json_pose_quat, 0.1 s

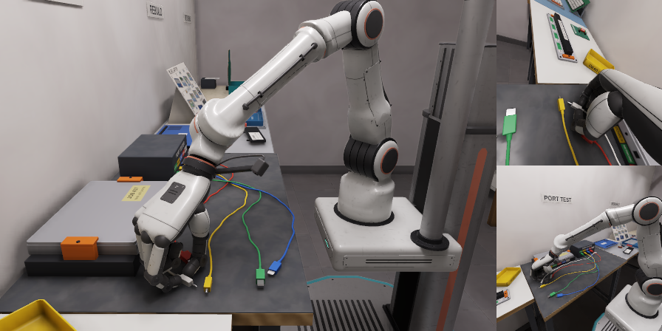R 521 409 -3, -2 3 -100, 63 77 1, 0, tips 24 51 155, 26 81 156, 9 61 105, -14 58 94, -30 55 84. Base. Camera 403 935 417, 0 -94 -35, -100 0 0
{"arm": {"position": [0.521, 0.409, -0.003], "rotation": [0.017, -0.335, -0.942, -0.010], "gripper": 0.000, "thumb": [0.024, 0.051, 0.155], "index": [0.026, 0.081, 0.156], "middle": [0.009, 0.061, 0.105], "ring": [-0.014, 0.058, 0.094], "little": [-0.030, 0.055, 0.084]}, "base": [0.000, 0.000, 0.000]}

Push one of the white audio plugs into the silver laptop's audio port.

{"arm": {"position": [0.519, 0.408, -0.007], "rotation": [0.017, -0.334, -0.942, -0.006], "thumb": [0.026, 0.062, 0.150], "index": [0.027, 0.073, 0.152], "middle": [0.009, 0.061, 0.101], "ring": [-0.014, 0.058, 0.090], "little": [-0.029, 0.056, 0.081]}}
